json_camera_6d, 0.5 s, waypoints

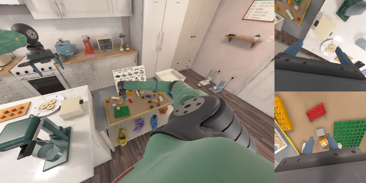R -152 88 1043, -1 73 69, 37 64 -67, 43. L -562 -138 604, -1 73 69, -71 48 -51, 110. Camera 851, 1 -73 -69
{"right": {"position": [-0.152, 0.088, 1.043], "rotation": [0.930, -0.247, 0.271, 0.367, 0.640, -0.675], "gripper": 0.043}, "left": {"position": [-0.562, -0.138, 0.604], "rotation": [0.700, 0.493, -0.516, -0.714, 0.478, -0.512], "gripper": 0.110}}

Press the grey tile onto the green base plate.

{"right": {"position": [-0.153, 0.107, 1.061], "rotation": [0.937, -0.237, 0.258, 0.350, 0.649, -0.675], "gripper": 0.043}, "left": {"position": [-0.562, -0.139, 0.604], "rotation": [0.700, 0.493, -0.516, -0.714, 0.478, -0.512], "gripper": 0.110}}
